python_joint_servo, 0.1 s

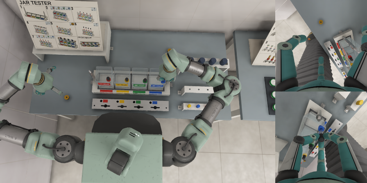R joints 75 43 -69 121 -142 132 28, 420 -187 248, -1 0 -100, -100 0 1, 12, tips 0 -14 146, 13 7 146, -12 7 147. L joints 90 82 -77 130 -125 124 6, 329 390 300, 0 0 -100, 100 0 0, 124, tips 0 106 132, 45 -26 147, -45 -26 147. Torso joints 416. Base. Camera 80 -44 1283, 24 0 -97, 3 -100 0
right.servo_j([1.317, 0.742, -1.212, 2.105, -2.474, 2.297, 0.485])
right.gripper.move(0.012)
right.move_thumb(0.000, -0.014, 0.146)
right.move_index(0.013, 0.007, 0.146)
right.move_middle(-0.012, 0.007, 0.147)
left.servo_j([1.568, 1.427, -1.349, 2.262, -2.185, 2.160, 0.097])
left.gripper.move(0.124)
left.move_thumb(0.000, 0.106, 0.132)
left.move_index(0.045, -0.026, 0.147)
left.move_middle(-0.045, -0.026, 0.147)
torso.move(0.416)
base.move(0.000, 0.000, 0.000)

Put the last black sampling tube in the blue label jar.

right.servo_j([1.229, 0.747, -1.234, 2.105, -2.526, 2.222, 0.510])
right.gripper.move(0.001)
right.move_thumb(0.000, -0.003, 0.140)
right.move_index(-0.004, -0.002, 0.136)
right.move_middle(0.006, 0.000, 0.137)
left.move_middle(-0.045, -0.026, 0.146)
